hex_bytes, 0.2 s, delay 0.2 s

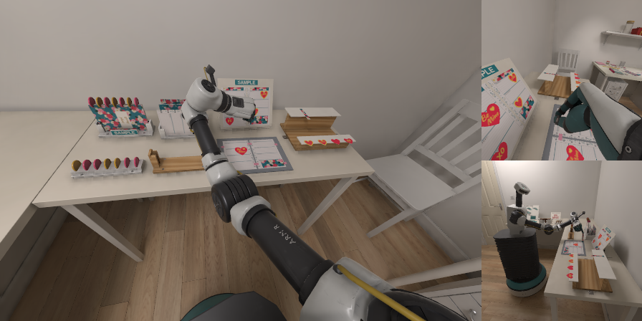R 55 338 586, 25 80 54, 96 -28 -2, 0, tips 15 36 125, 17 47 124, 6 44 68, -10 41 60, -21 40 55. Base. Head -26 34. Camera 1262, 7 71 70, 100 -9 0

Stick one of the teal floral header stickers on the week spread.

79A7D78A1800800800FFF800800800800800800800800800800800800800800800800800800800800
